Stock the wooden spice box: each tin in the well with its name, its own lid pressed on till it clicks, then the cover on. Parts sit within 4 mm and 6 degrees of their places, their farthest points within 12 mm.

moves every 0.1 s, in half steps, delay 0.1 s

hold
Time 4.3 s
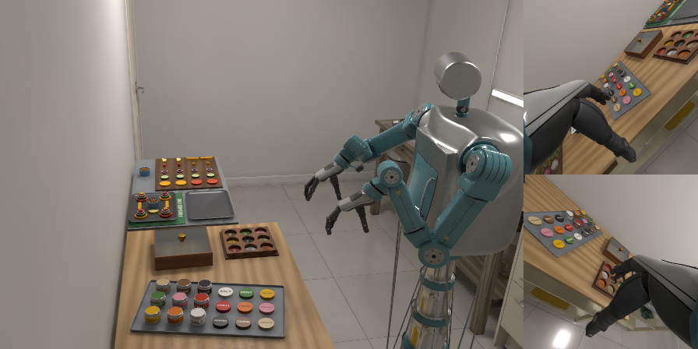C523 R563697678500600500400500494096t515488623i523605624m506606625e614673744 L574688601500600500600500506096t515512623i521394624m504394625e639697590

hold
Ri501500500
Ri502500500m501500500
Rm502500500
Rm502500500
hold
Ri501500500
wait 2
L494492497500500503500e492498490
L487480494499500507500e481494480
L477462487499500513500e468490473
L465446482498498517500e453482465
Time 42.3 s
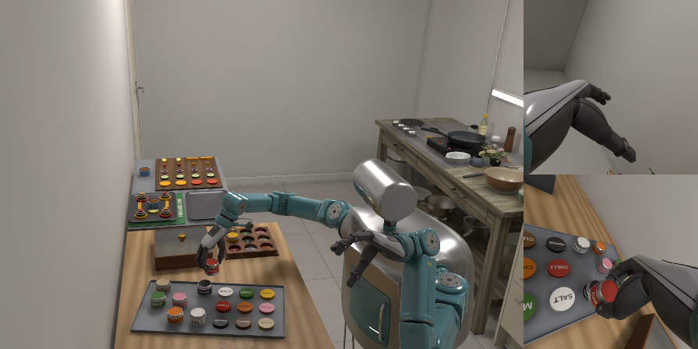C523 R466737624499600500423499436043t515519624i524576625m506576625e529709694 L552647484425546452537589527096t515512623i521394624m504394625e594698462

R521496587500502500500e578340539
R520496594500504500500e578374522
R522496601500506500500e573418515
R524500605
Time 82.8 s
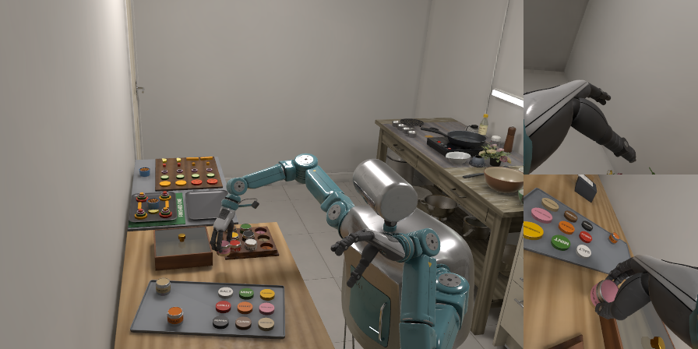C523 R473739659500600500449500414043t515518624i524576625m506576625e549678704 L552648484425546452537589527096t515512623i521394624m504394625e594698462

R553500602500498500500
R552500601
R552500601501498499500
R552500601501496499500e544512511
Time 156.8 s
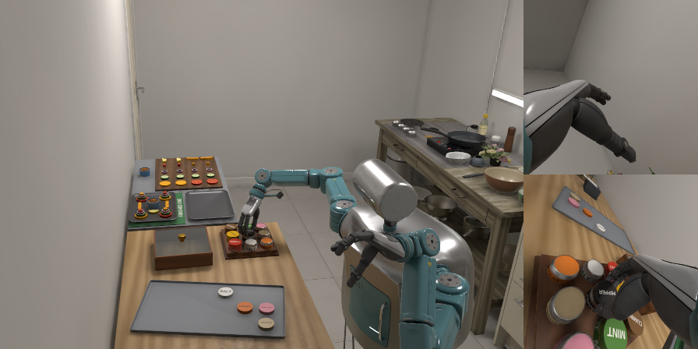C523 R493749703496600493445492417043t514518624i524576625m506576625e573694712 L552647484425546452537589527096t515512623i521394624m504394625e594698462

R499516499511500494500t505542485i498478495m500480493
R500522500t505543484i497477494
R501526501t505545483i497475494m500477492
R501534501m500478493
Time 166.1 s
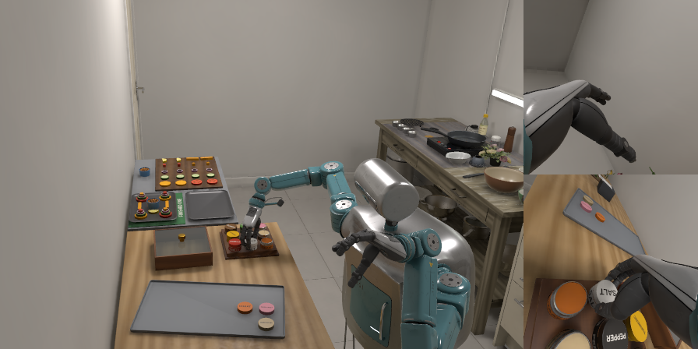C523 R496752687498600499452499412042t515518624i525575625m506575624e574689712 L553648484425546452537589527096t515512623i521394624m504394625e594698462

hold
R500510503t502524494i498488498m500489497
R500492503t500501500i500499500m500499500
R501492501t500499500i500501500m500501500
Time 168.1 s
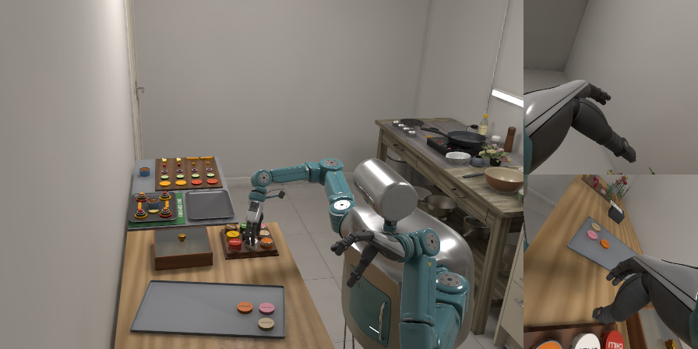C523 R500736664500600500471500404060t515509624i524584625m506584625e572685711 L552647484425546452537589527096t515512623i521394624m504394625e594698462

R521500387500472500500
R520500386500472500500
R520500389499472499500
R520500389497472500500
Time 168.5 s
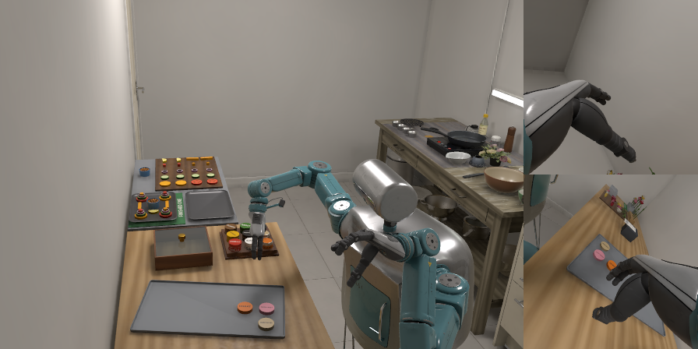C523 R505735637500600501494501400060t515509624i524584625m506584625e556689709 L552647484425546452537589527096t515512623i521394624m504394625e594698462

R521502387497474500500
R521508387500474500500
R519516390500472500500
R517528394499474501500
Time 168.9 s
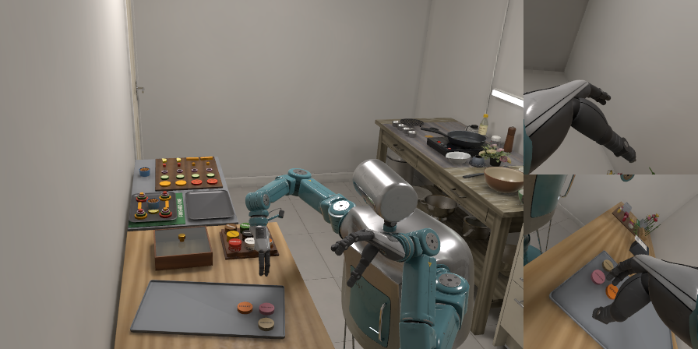C523 R510737613500600501514501401060t515509624i524584625m506584625e534696699 L552647484425546452537589527096t515512623i521394624m504394625e594698462

R518540403497476500500
R515552424499482499500
R509558449500488500500e463524461
R504550474499494501500
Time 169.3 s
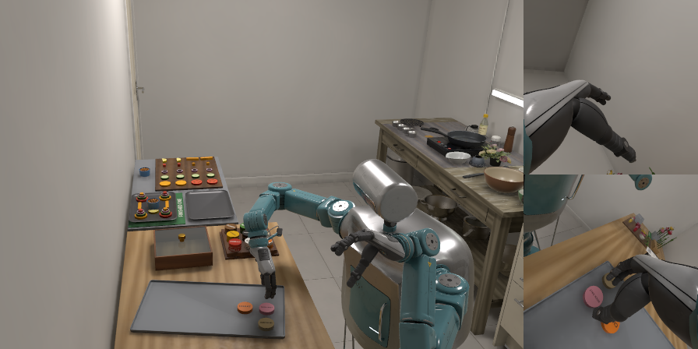C523 R512746597501600500527500404060t515509624i524584625m506584625e522702689 L552648484425546452537589527096t515512623i521394624m504394625e594698462

R502536491
R501520499
R500506500500500500500
hold
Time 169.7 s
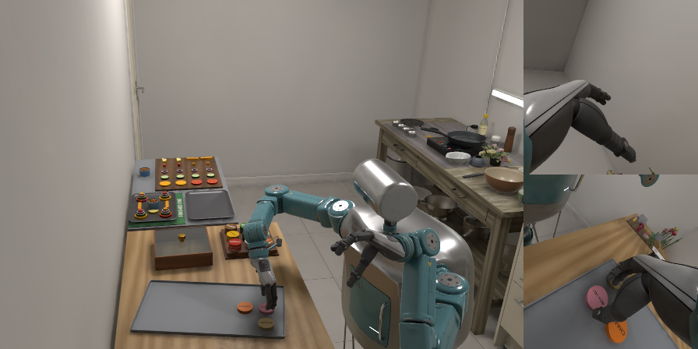C523 R513752595500600500528500404060t515509624i524584625m506584625e520705686 L552647484425546452537589527096t515512623i521394624m504394625e594698462

hold
R500518500t500502500i500498500m500498500
R501534501t500505500
R501538501t500502500
R499530501t500505500i500497500m500498500
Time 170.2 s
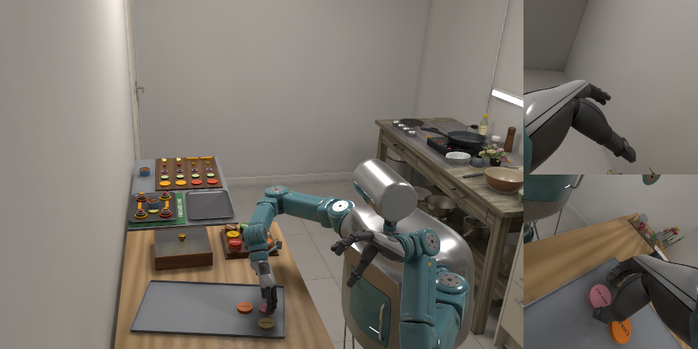C523 R513756595500600500529500404057t515511624i524583625m506583625e520706686 L552648484425546452537589527096t515512623i521394624m504394625e594698462

R500516500t500499500i500499500m501500500
R500506500
Ri500501500m500501500
Rt500502500i500497500m500498500
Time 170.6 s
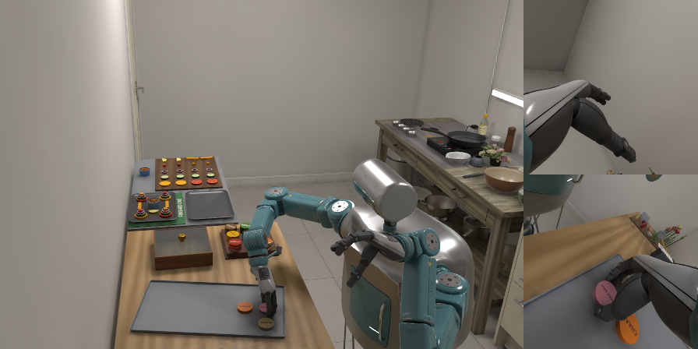C523 R513760595500600500529500404055t515512624i524581625m507582625e521707686 L552647484425546452537589527096t515512623i521394624m504394625e594698462

Rt500509500i500491500m500492500
Rt500512500i500488500m500488500
Rt500503500i500499500m500496501
Rt500505499i499500499m500500499
Rt501512498i499497499m500499499
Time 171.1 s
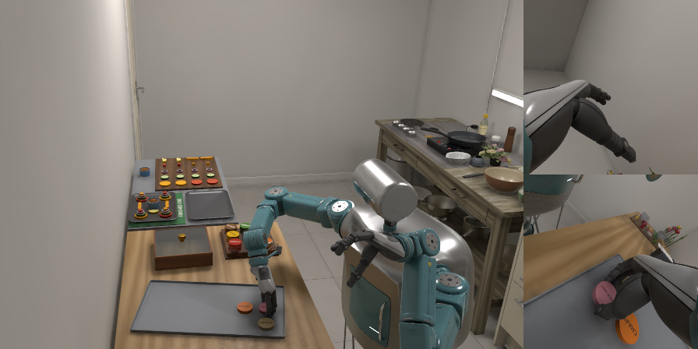C523 R513760595500600500529500404046t515515625i524575626m507576626e521707686 L552647484425546452537589527096t515512623i521394624m504394625e594698462

R500498500t501516497i499494499m500496498
R499480504i499493499m499494498
R499458513500502500500t501515497i499490499m499491498
R497442536500506500500
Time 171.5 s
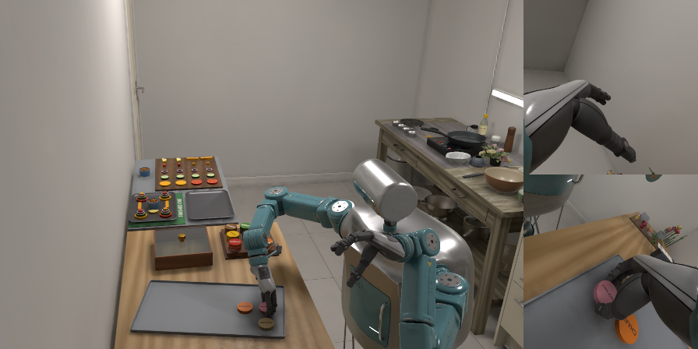C523 R513758596500600500529500404045t516518624i524577625m507578625e521706687 L552648484425546452537589527096t515512623i521394624m504394625e594698462

R496436561500512500500
R494446587500518500500
R495462601500520500500
R494478608500520500500
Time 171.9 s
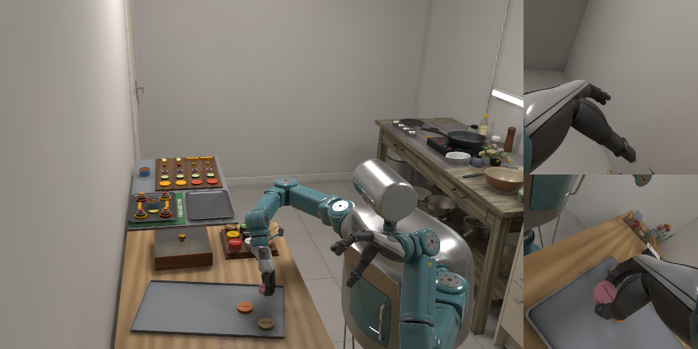C523 R512746608500600500520500402044t516517624i524576625m506577625e531698697 L552647484425546452537589527096t515512623i521394624m504394625e594698462

R493488612501522499500e607456551
R493494612501522499500e607462540
R493498612500522500500e599472528
R493500612500522500500
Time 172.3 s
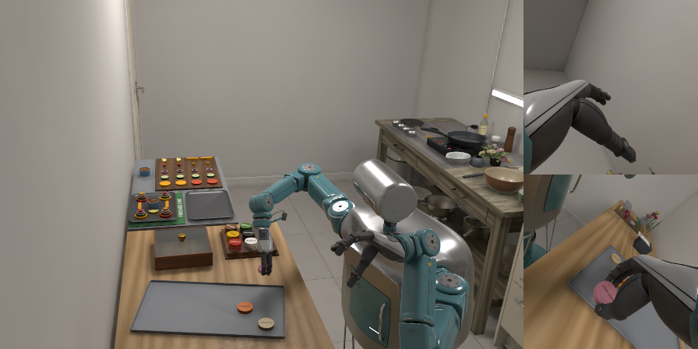C523 R511743631500600500505500400044t516517624i524576625m506577625e553689708 L552648484425546452537589527096t515512623i521394624m504394625e594698462

R494502614501522499500
R491502614501522499500
R491500614501522499500t500516498i499492499
R493500612503522500500
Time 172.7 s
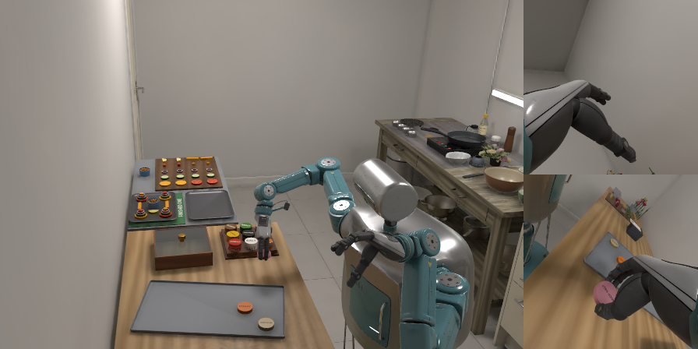C523 R509743655500600499488499401044t516517624i524576625m506577625e571684711 L552648484425546452537589527096t515512623i521394624m504394625e594698462

R493500612501522501500
R493500612500524500500
R493502612501522499500
R493502612501522499500
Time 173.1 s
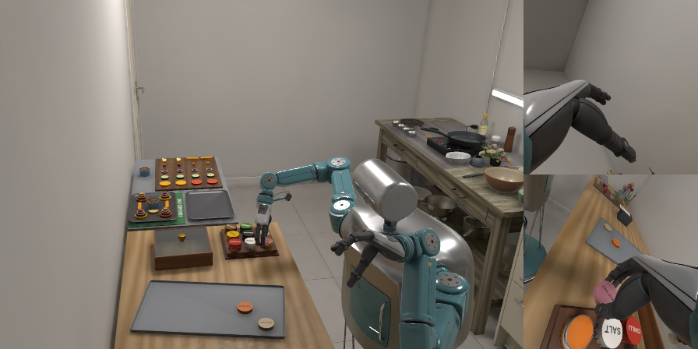C523 R508743679500600499472499404044t515517624i524576625m506577625e581684711 L552648484425546452537589527096t515512623i521394624m504394625e594698462

R493500612503522500500
R493502612503522500500
R492502607503522500500
R493504594500520500500
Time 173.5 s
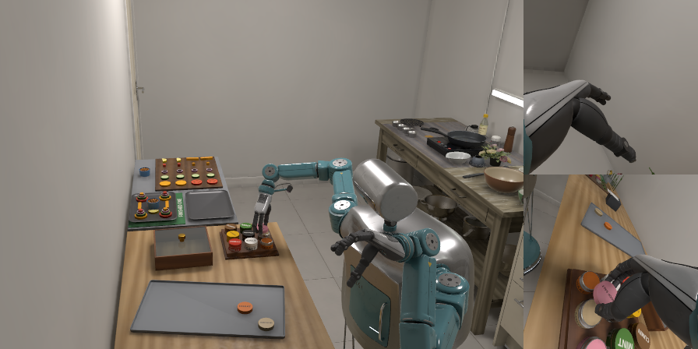C523 R506743706500600499455500411044t515517624i524576625m506577625e581686711 L552647484425546452537589527096t515512623i521394624m504394625e594698462

R495506580500516500500
R494508557503510500500
R496508537503506500500
R498506517
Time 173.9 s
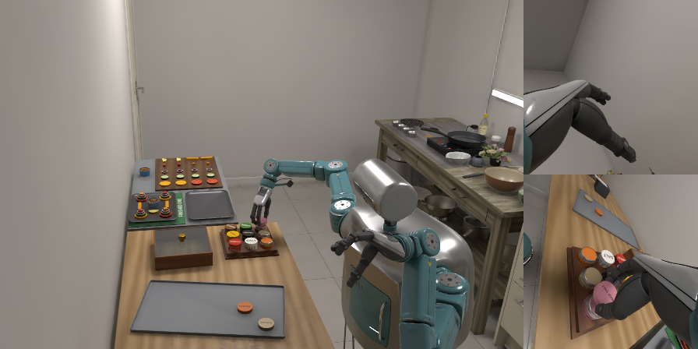C523 R505744721500600500446500416044t515517624i524576625m506577625e577688711 L552647484425546452537589527096t515512623i521394624m504394625e594698462

R500502506500502500500
hold
hold
R503508503492500506500t501525494i499488497m500489497
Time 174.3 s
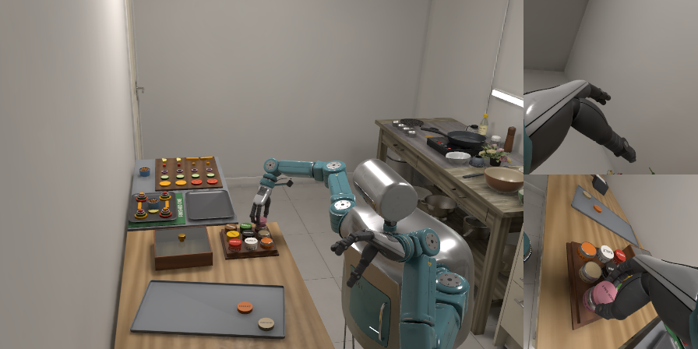C523 R505745722500600499445500416044t515517624i524576625m506577625e577688711 L552647484425546452537589527096t515512623i521394624m504394625e594698462

R506516505484500512500t502531491i499484496m500486496
R506516505486500509500
R501514501t503532491i498484497m500484496
R498510496501500499500t503531492
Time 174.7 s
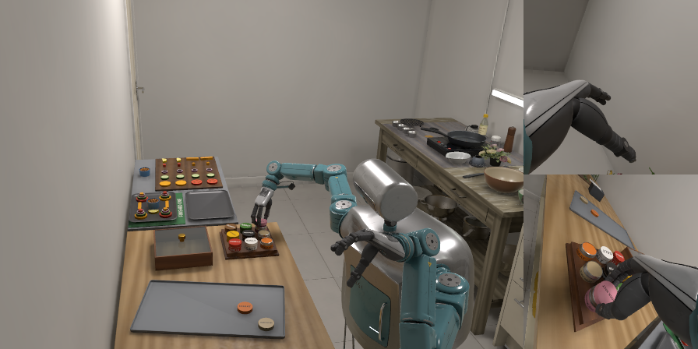C523 R506747723494599492445490417043t514518624i524575625m506577625e577692712 L552647484425546452537589527096t515512623i521394624m504394625e594698462

R495506493506500497500t503529492i498485497m500485496
R495508493511500494500t502527493i498486497m500487496
R497512494514500491500t503530492i498485497m500485496
R499518499511500494500t505542485i498479495m499479494
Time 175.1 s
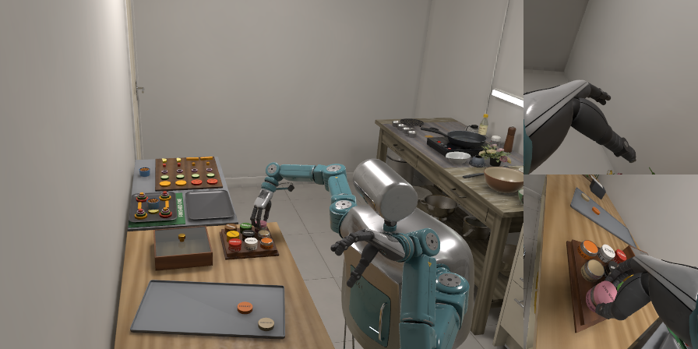C523 R506749722497600495445494416043t514518624i524575625m506577625e577691712 L552647484425546452537589527096t515512623i521394624m504394625e594698462

R500522500506500497500t505543484i498478494m499479493
R501526501t505545483i497476494m499477493
R501534501
R500532503
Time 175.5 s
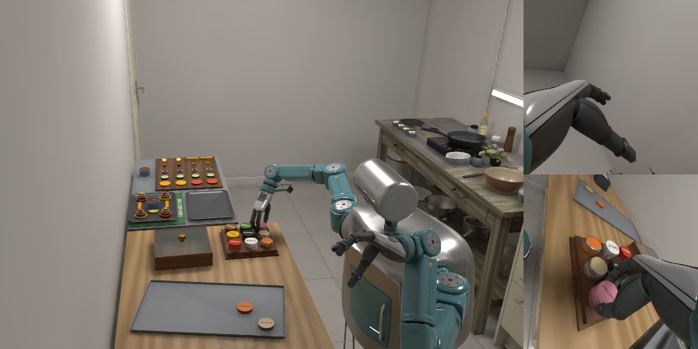C523 R506751722499600500445500417042t514518624i524574625m506576624e577690712 L553648484425546452537589527096t515512623i521394624m504394625e594698462

hold
hold
R500510503t504535489i499483496m500484496
R500494503t501513498i500494499m500494499
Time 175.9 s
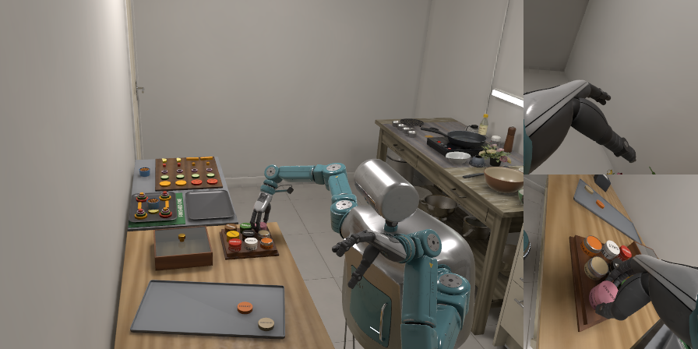C523 R506752721499600500445499416042t514518624i523574625m506576624e577691712 L553648483425546452537589527096t515512623i521394624m504394625e594698462

R500492503t500499500i499500500m500499500
Rt500499500i499501500m500501500
Rt500499500i499502500m500502500
Rt500499500i500502500m500502500
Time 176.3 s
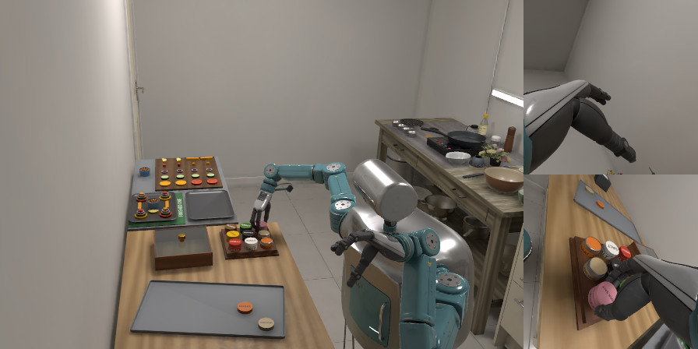C523 R506750722500600501445500416047t514514625i523576625m506578625e577690712 L552647484425546452537589527096t515512623i521394624m504394625e594698462

Rt500495500i500506500m500506500
Rt501495499i500507500m500506500
Rt501497499i500505500m500504500
R500496500t501498500i500503500m501503500
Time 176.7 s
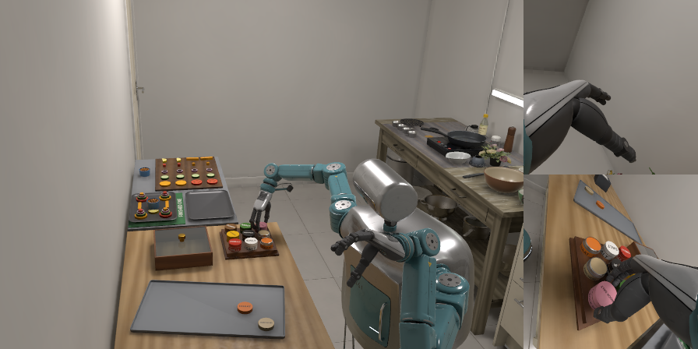C523 R506750722500600500445500416057t514510624i523582625m506583625e577690712 L552647484425546452537589527096t515512623i521394624m504394625e594698462

R500480500
R500462497m500501500
R501444482500498500500
R501436460499494499500
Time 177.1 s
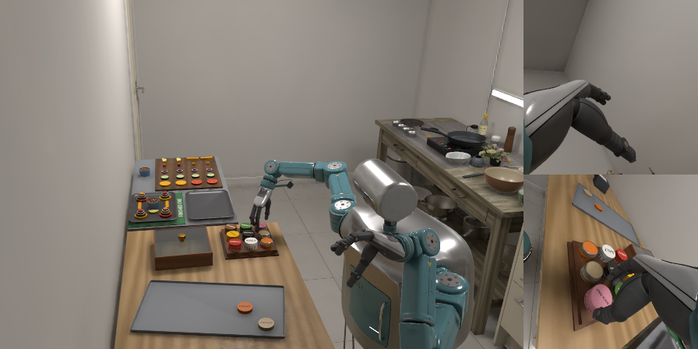C523 R506745721500600500445500416060t515509624i523583625m506585625e578688712 L552647484425546452537589527096t515512623i521394624m504394625e594698462

R504450430500488500500
R505474405500482500500
R505490394500480500500e518484495
R505494391497482500500
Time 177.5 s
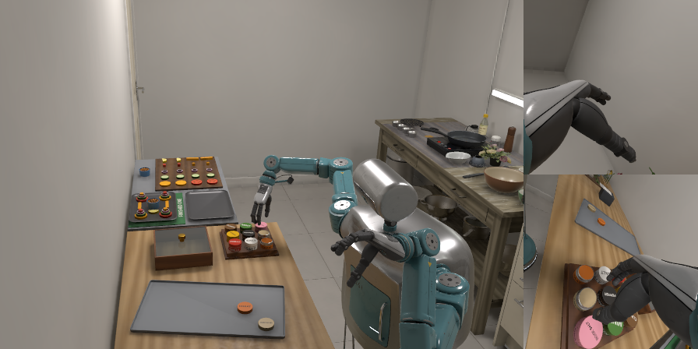C523 R506736705500600501454501411060t515509624i523583625m506585625e582684711 L552647484425546452537589527096t515512623i521394624m504394625e594698462

R506496389497482500500
R506498389497482500500
R505500391497480500500
R505502391499480499500
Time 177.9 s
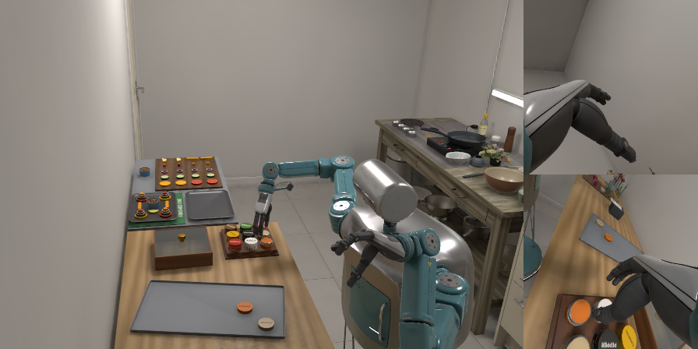C523 R508735679500600500468500405060t515509624i523583625m506585625e582682710 L552647484425546452537589527096t515512623i521394624m504394625e594698462

R505502391500482500500
R506500389499482501500
R506500392499480501500
R505500391499480499500
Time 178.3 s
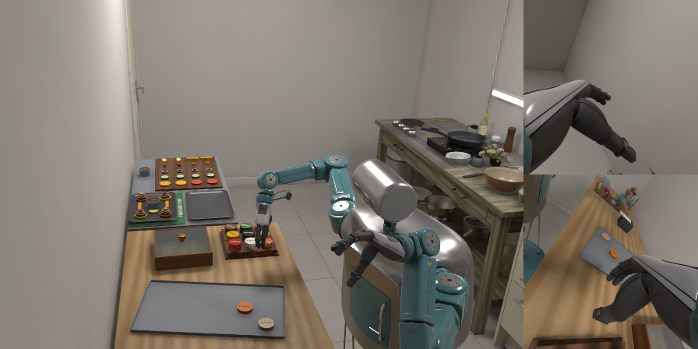C523 R509735659500600501480501402060t515509624i523583625m506585625e576682710 L552647484425546452537589527096t515512623i521394624m504394625e594698462

R505500391499482499500
R505500391497482500500
R506500392499482501500
R506500389499482501500
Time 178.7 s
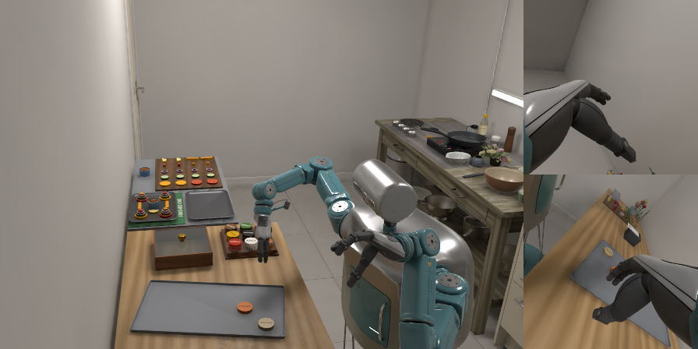C523 R510735635500600500493500400060t515509624i523583625m506585625e561684709 L552647484425546452537589527096t515512623i521394624m504394625e594698462

R506500389500480500500
R505500391499480499500
R505502391497482500500
R506504392499482501500
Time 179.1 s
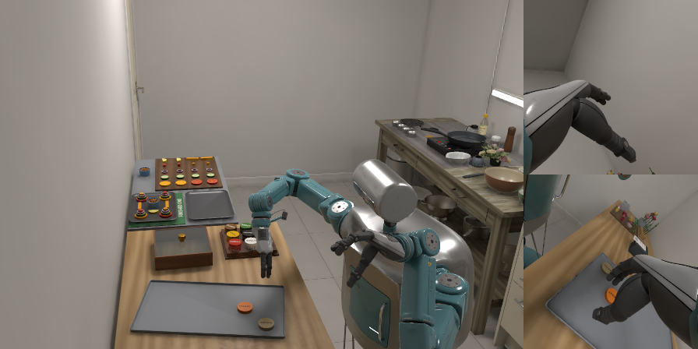C523 R511735612500600500507500400060t515509624i523583625m506585625e538694702 L552647484425546452537589527096t515512623i521394624m504394625e594698462

R506508392500482500500e402552409
R506516392500482500500
R505530396499482501500
R505542408497484500500
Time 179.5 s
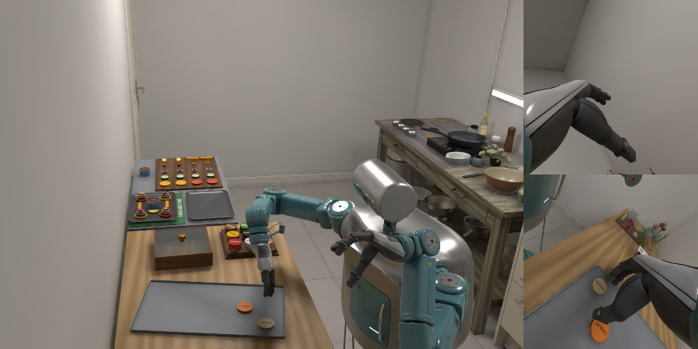C523 R512738589500600501520501402060t515509624i523583625m506585625e517705683 L552647484425546452537589527096t515512623i521394624m504394625e594698462

R505554432500488500500
R503556455499492501500
R502548477
R500534492
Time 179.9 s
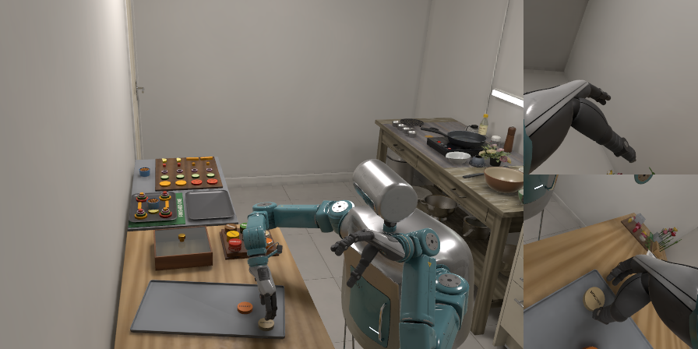C523 R512750576500600500528500404060t515509624i523584625m506585625e510715668 L552647484425546452537589527096t515512623i521394624m504394625e594698462

R499518499500500500500
R500506500
hold
hold
R500518503t500502500i500499500m500498500
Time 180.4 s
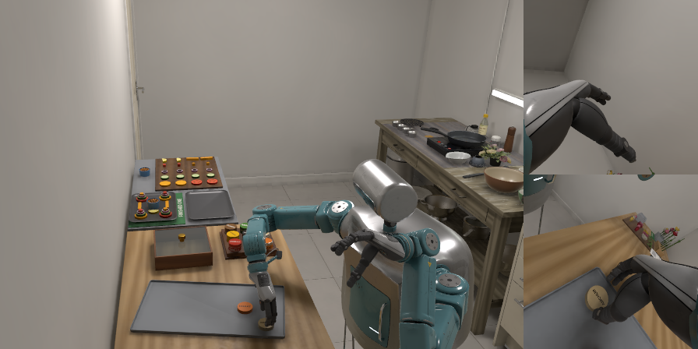C523 R512752575500600500528500404060t515509624i523584625m506585625e510716668 L552647484425546452537589527096t515512623i521394624m504394625e594698462

R500534503t500504500i500498500
R501536501t500502500i500499500
R500528500t500504500i500497500m500498500
R500516500t500499500i501500500m501499500
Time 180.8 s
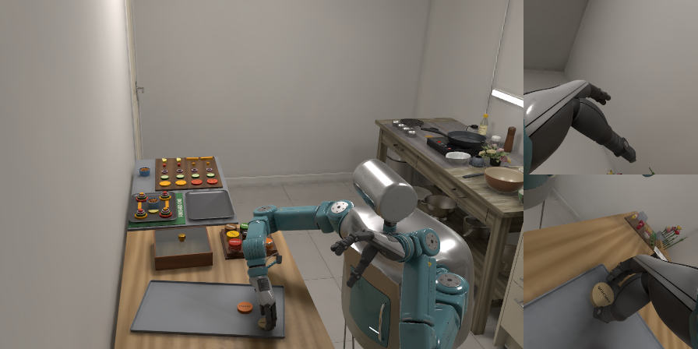C523 R513758576500600500528500404056t515512625i523582625m506583625e511718668 L552648484425546452537589527096t515512623i521394624m504394625e594698462

R500506500t500499500
Rt500499500i500501500
Rt500503500i500497500m500498500
Rt500509500i500491500m500492500
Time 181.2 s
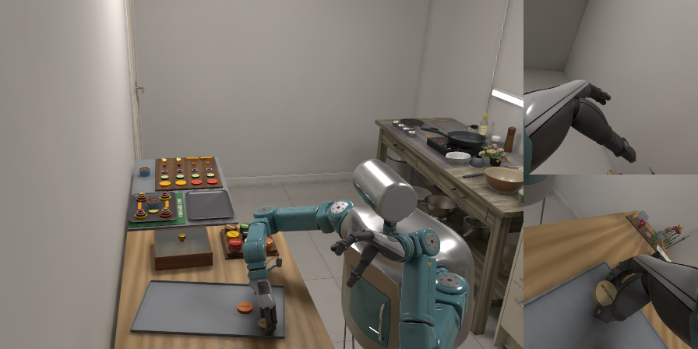C523 R513760576500600500528500404055t515512625i524582625m507582625e511719669 L552647484425546452537589527096t515512623i521394624m504394625e594698462

Rt500512500i500488500m500488500
Rt500501500i500499500m500499500
Rt500506499i499500500m500500499
Rt501513498i499498499m499498499
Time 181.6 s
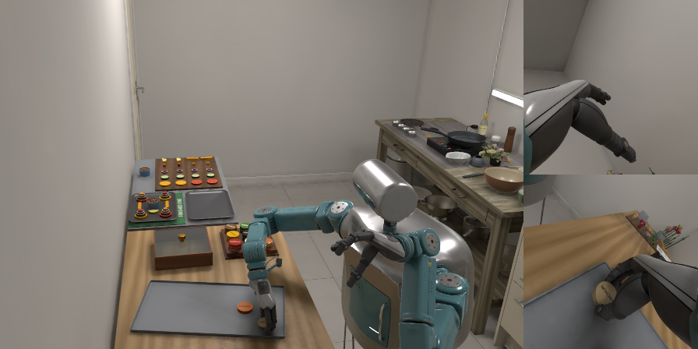C523 R513760576500600500528500404047t515515625i524576626m507577625e511719669 L552647484425546452537589527096t515512623i521394624m504394625e594698462

R500496500t501516497i499494499m499494499
R500482503i499493499
R499462510t501515498i499490499m500490498
R499444531500506500500
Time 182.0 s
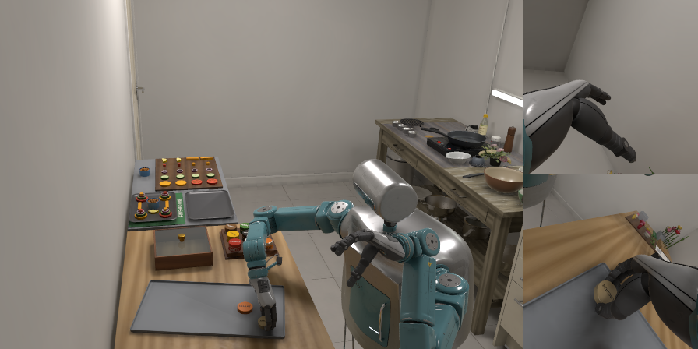C523 R513757576500600500528500404044t515518624i524577625m506578625e511718669 L552648484425546452537589527096t515512623i521394624m504394625e594698462

R498438555500512500500e518452554
R498446579499516499500t501516497i500492499m500492498
R498460595499518499500
R495476604501518499500
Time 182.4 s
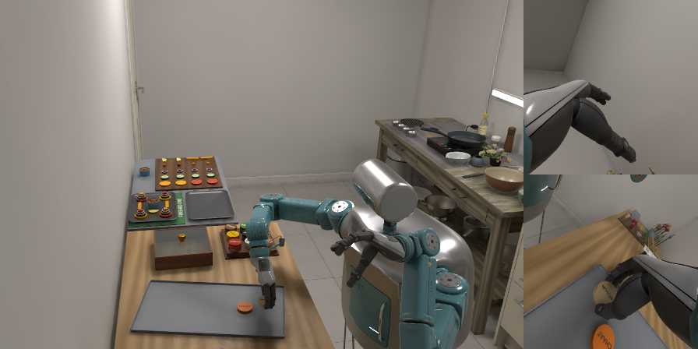C523 R512746589500600499520499402044t515517625i524575625m506577625e516709680 L552647484425546452537589527096t515512623i521394624m504394625e594698462

R495486606501520499500
R495494606501520499500
R497498608500520500500
R497500608500520500500
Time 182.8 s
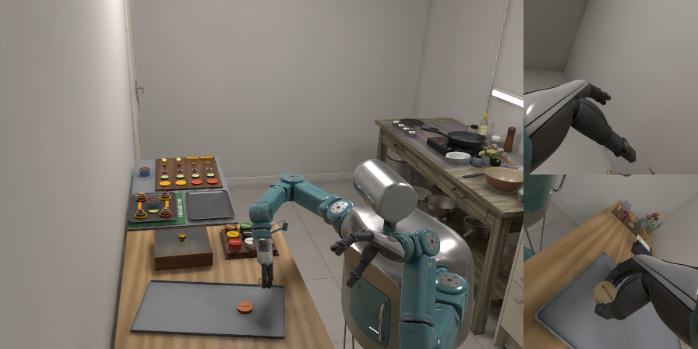C523 R511743612500600499505499400044t515517624i524575626m506577625e534697699 L552647484425546452537589527096t515512623i521394624m504394625e594698462

R497500608501522499500e608438541
R494500608501522499500
R494500608501520501500
R497500608501520501500
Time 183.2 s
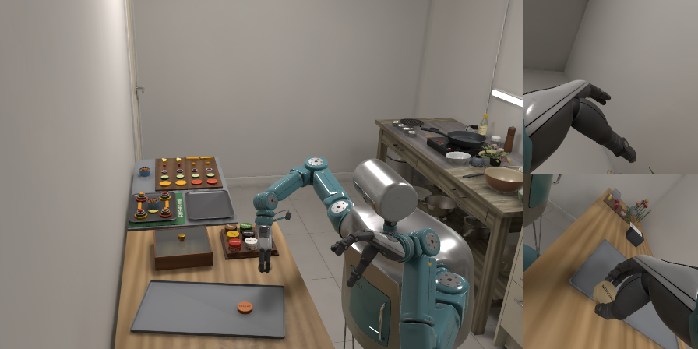C523 R511743637500600499488499401044t515517624i524575626m506577625e562681709 L552647484425546452537589527096t515512623i521394624m504394625e594698462

R497500608501520499500
R497500608501520499500
R495502606501520499500
R495500606503520500500
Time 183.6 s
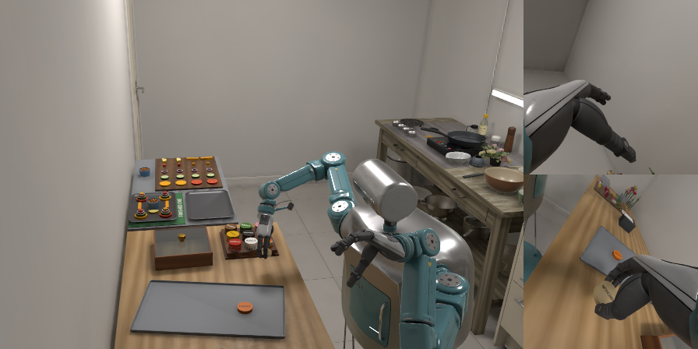C523 R510743660500600499473499404044t515517624i524575626m506577625e577678710 L552648484425546452537589527096t515512623i521394624m504394625e594698462

R497500608501520501500
R497500608500522500500
R497502608501522499500
R495502606501520499500
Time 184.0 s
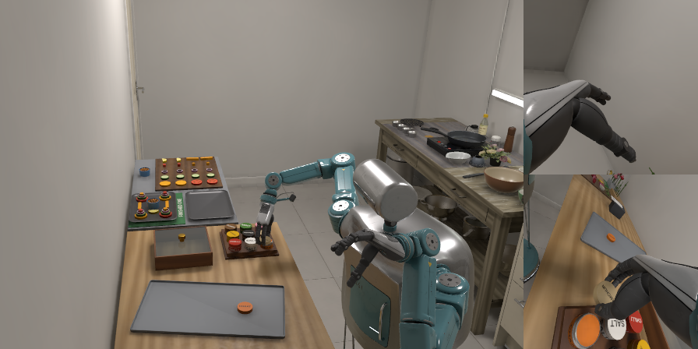C523 R509743680500600499460499408044t515517624i524575626m506577625e584679710 L552647484425546452537589527096t515512623i521394624m504394625e594698462

R495504601501518499500
R497504587503516500500
R498506571503514500500
R498506552501510501500
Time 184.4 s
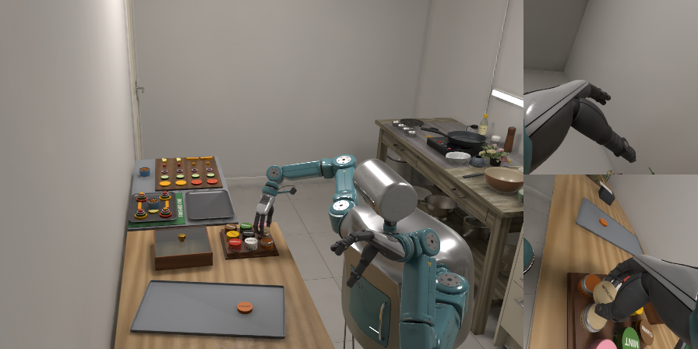C523 R509744702500600500448500415044t515517624i524575626m506577625e586681710 L552647484425546452537589527096t515512623i521394624m504394625e594698462

R497508533500506500500
R499506516500504500500
hold
R500500500
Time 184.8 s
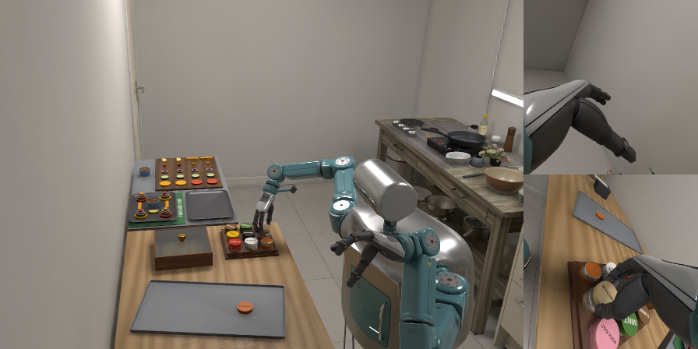C523 R509745707500600499445499416044t515517624i524575626m506577625e585683710 L552648484425546452537589527096t515512623i521394624m504394625e594698462

hold
R500502500t501520496i498491498m500491498
R503508506492500506500t501527493i498487497m500487496
R506514508484500512500t502528493i498486497
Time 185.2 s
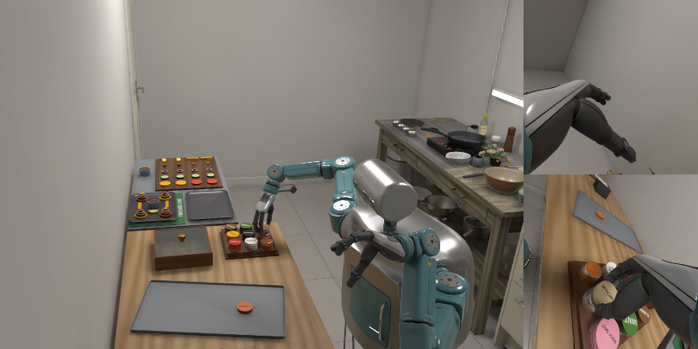C523 R509745707500600499445499416044t515517624i524575625m506577625e585682710 L552647484425546452537589527096t515512623i521394624m504394625e594698462

R506516508486500509500t502529492i498485497m500485496
R503514503
R498510496501500499500
R495506493506500497500t502527493i499486497m499486496
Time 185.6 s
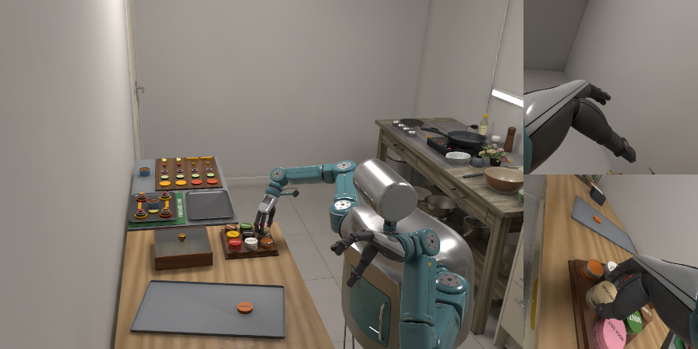C523 R509748707494599491445490417043t515518624i524575625m507577625e587687711 L552647484425546452537589527096t515512623i521394624m504394625e594698462

R495508493511500494500t502526494i499487498m499487497
R497512494515500489500t502530492i498485497m499485496
R498518496t504542485i497479495m500479493
R500522500504500498500t504543484i497477494m500478492
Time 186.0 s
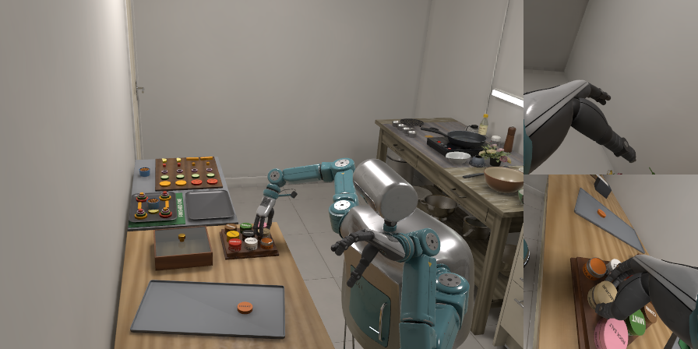C523 R509750706500600499445499416043t515518624i524575625m506577625e585685711 L552647484425546452537589527096t515512623i521394624m504394625e594698462

R500526503t505544483i498476494m500477492
R500534503i498477494
R500532503
hold
